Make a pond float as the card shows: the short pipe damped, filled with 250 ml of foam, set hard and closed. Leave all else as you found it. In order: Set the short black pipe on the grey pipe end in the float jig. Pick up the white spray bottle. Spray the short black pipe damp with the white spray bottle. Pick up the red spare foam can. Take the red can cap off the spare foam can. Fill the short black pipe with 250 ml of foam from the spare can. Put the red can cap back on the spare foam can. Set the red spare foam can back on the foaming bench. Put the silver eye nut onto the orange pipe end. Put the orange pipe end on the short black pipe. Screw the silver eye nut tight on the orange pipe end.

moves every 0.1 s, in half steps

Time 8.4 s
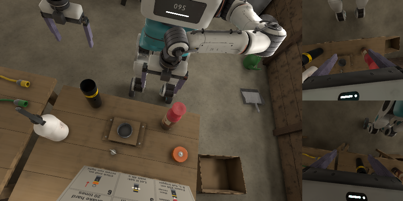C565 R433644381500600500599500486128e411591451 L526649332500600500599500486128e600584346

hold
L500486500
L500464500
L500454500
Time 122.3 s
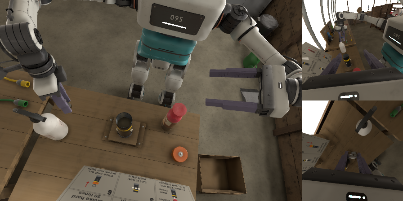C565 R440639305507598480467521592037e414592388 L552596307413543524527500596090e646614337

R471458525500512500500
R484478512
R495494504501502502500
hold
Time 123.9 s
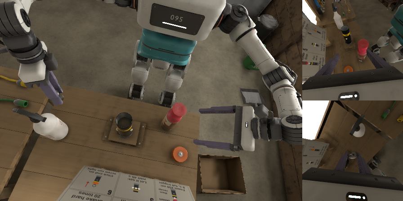C565 R436633309505598480472521594037e413591391 L560641289434572520529500596112e640621335

L520602457492500476500
L520600457493500478500e481506492
L521600458493500478500
L518598458492500476500
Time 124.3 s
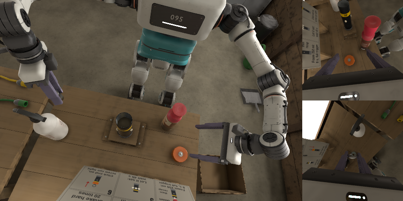C565 R436633309505598480472521594037e413591391 L564664279447583517530500595112e635623332

L519598460492500476500
L519592460491500479500
L515576468494500482500
L510552477495500486500
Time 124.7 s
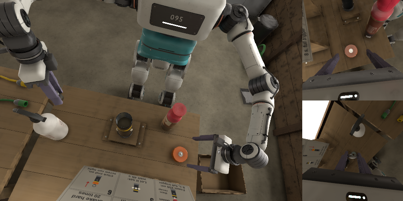C565 R436633309505598480472521594037e413591391 L568684271461591513531500595112e627626330

L506526488497500492500
hold
hold
hold
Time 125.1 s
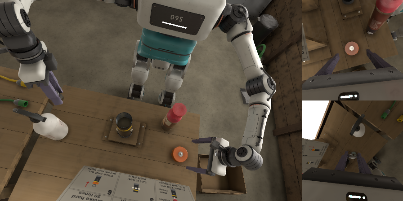C565 R436633309505598480472521594037e413591391 L569688269465593512531500595112e625627329

hold
L491520502
L482542504
L475562504
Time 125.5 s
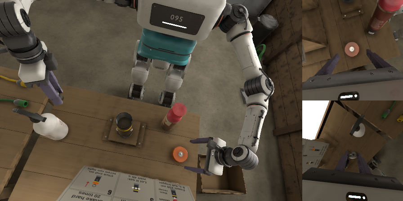C565 R436633309505598480472521594037e413591391 L567692270464593512531500595112e624629329

L472568504
L472564506
L478552504
L485538504
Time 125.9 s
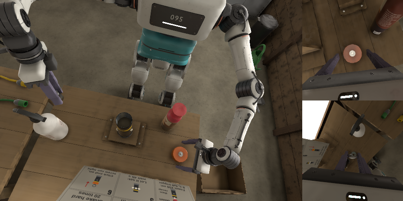C565 R436633309505598480472521594037e413591391 L561706271465593512531500595112e619635330

L490526503
L494514502
hold
hold
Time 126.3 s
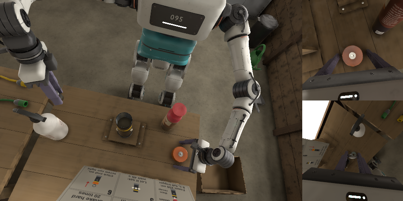C565 R436633309505598480472521594037e413591391 L560710271465593512531500595112e617637330

L502500499500500500460
L500500500500500500460
L499500498500500500460
hold
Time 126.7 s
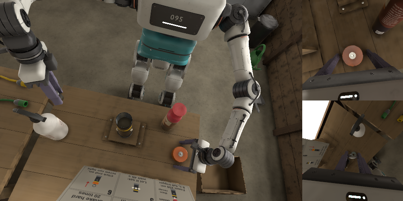C565 R436633309505598480472521594037e413591391 L560710271465593512531500595112e617637330

L500498500
L500498500500500500460e504492499
L500500500500500500460
L500500500500500500490
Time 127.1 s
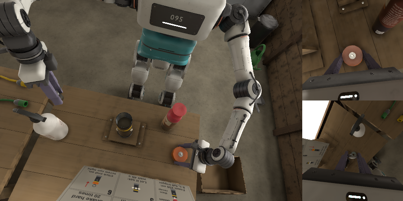C565 R436633309505598480472521594037e413591391 L560710271465593512531500595075e617636329

L500500500500500500490
L500500500500500500490
L500496500
L500472500
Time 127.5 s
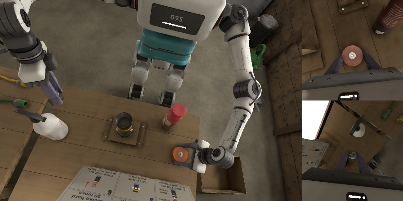C565 R436633309505598480472521594037e413591391 L560709271465593512531500595074e617636329

L500448500
L501442502
L500450500
L500472500
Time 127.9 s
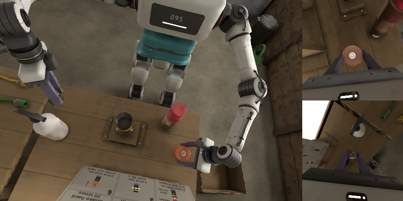C565 R436633309505598480472521594037e413591391 L560698271465593512531500595074e620632329

hold
hold
L479484509
L456466519
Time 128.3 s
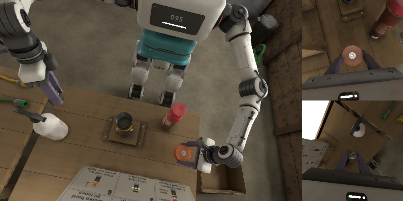C565 R436633308505598480472521594037e413591391 L558696272464593512531500595074e620631329

L440450527499502498500
L429440532
L425434533e479472489
L426434535500500500500
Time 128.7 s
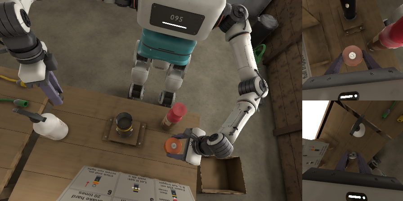C565 R436633309505598480472521594037e413591391 L543683278466593511532500595074e616627326

L427432534
L429428535500500500500
L430428534
L432428533
